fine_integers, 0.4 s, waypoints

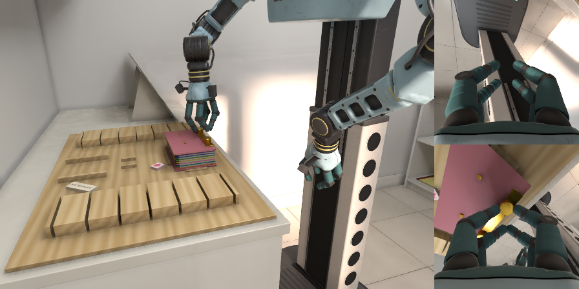R 313 -146 882, -3 7 -100, -89 -46 -1, 18, tips 19 -17 130, 19 17 131, -19 6 127, -19 -6 127. L 74 86 760, -31 -35 -88, 22 -93 29, 19, tips 19 18 131, 19 -18 131, -19 -18 131, -19 18 131. Base. Camera 666 633 1140, -43 -84 -34, -89 46 -2
31309,-14625,88206,-26451,16105,873,1837,1864,-1710,13018,1857,1747,13089,-1857,600,12677,-1857,-579,12690,7354,8605,76001,27528,2410,-4977,1948,1857,1762,13074,1857,-1806,13085,-1857,-1806,13085,-1857,1808,13112,0,0,0

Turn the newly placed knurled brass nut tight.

33275,-14742,88206,-14228,27178,432,53,1865,-770,12707,1957,-78,12376,-1857,100,12477,-1857,-79,12490,7325,8628,76067,27530,2411,-4980,1989,1857,1782,13053,1857,-1836,13040,-1857,-1836,13041,-1857,1813,13039,-1,-1,-4
